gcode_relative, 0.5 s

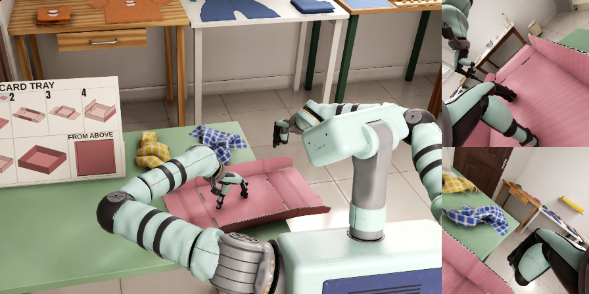R 720 -4 73, 3 22 -97, 98 18 7, 0, tips 18 38 68, 15 41 105, 5 36 62. L 550 162 14, 2 -2 -100, -42 91 -2, 76, tips 13 5 105, 18 -84 105, 3 -83 105. Base. Camera -542 397 972, 81 -15 -57, -16 -99 3

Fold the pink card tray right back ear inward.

T1 G91 G1 X-5.7 Y-0.7 Z-33.0 A0.9 B1.2 C0.5 S0.0
T2 G91 G1 X0.0 Y0.0 Z0.0 A0.0 B0.0 C0.0 S76.8
T2 M100 (thumb) 0.1 1.3 -0.2
T2 M100 (middle) -0.1 -1.1 -0.2
